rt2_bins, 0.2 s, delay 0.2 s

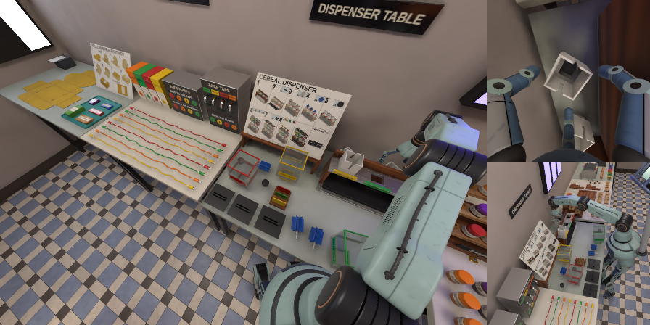R 431 -554 85, -6 -11 -99, -33 94 -8, 100, tips 0 -58 146, 50 29 147, -50 29 147. Base. Camera 45 205 721, 58 -4 -81, -7 -100 0

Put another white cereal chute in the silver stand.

0 127 128 117 128 127 128 75 128 128 128 128 128 128 128 128 128 128 128 128
